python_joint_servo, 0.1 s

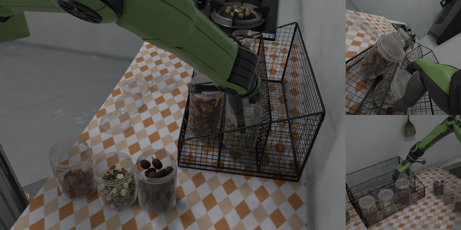R joints -42 115 91 20 72, 508 -438 120, 22 -13 -97, 68 73 6, 77, tips 15 0 124, 24 93 125, 6 91 126, -10 43 56. Torso joints 681. Camera 76 -866 605, 37 67 -64, 87 -49 0
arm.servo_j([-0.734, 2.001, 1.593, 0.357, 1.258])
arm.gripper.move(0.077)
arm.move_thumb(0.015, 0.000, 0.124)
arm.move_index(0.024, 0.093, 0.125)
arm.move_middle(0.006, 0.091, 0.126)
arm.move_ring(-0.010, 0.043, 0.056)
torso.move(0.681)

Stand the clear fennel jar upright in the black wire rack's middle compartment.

arm.servo_j([-0.729, 2.003, 1.587, 0.370, 1.261])
arm.gripper.move(0.062)
arm.move_thumb(0.016, 0.024, 0.124)
arm.move_index(0.022, 0.078, 0.126)
arm.move_middle(0.006, 0.083, 0.125)
arm.move_ring(-0.010, 0.042, 0.056)
torso.move(0.655)
